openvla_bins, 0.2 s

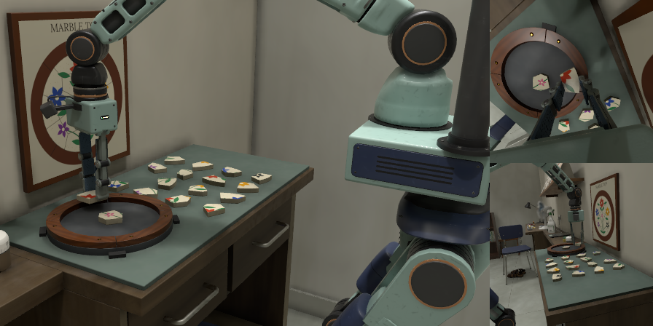R -307 46 1107, -4 95 31, -72 -24 65, 37. Base. Camera 468, 4 -95 -31

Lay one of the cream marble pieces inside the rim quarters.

127 130 125 128 126 128 57 128 128 128
